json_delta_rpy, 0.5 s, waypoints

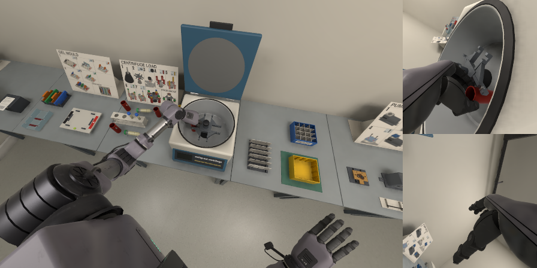R 414 -302 393, 87 -42 -24, 41 38 83, 96, tips 15 -12 123, 26 105 124, 5 106 125, -16 106 122, -40 102 103. L 501 380 148, 28 17 -94, -49 87 1, 32, tips 14 -20 125, 22 -68 126, 5 -68 126, -12 -43 55, -28 -40 51. Base. Camera 205 42 930, 32 29 -90, 68 -73 0

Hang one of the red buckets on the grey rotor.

{"right": {"position": {"x": 0.0, "y": 0.3, "z": -0.1}, "index": {"index_x": 0.0, "index_y": -0.1, "index_z": 0.0}, "ring": {"ring_x": 0.0, "ring_y": -0.1, "ring_z": 0.0}}, "left": {"position": {"x": 0.0, "y": 0.7, "z": -0.1}, "rotation": {"roll": 0.1, "pitch": 0.0, "yaw": 0.1}, "grip": 0.49, "thumb": {"thumb_x": 0.8, "thumb_y": 6.4, "thumb_z": -0.7}, "index": {"index_x": 1.2, "index_y": -10.3, "index_z": -0.8}, "middle": {"middle_x": 0.0, "middle_y": -10.2, "middle_z": -0.7}, "ring": {"ring_x": 0.0, "ring_y": 2.0, "ring_z": 5.0}, "little": {"little_x": 0.0, "little_y": 1.0, "little_z": 4.0}}}
